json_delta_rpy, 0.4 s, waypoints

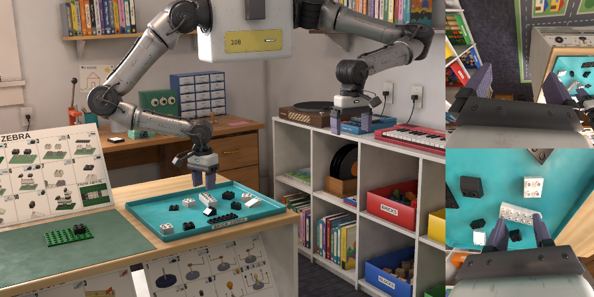R 170 -223 856, 0 0 -100, -86 -52 0, 46. L 393 192 1039, 0 0 -100, 0 -100 0, 94. Base. Camera 1779 -664 1379, -93 29 -24, 31 95 -4

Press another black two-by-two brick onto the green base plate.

{"right": {"position": {"x": -20.2, "y": 90.0, "z": -9.2}, "rotation": {"roll": 0.3, "pitch": 0.0, "yaw": 7.0}}, "left": {"position": {"x": 0.0, "y": 0.1, "z": 0.0}}}
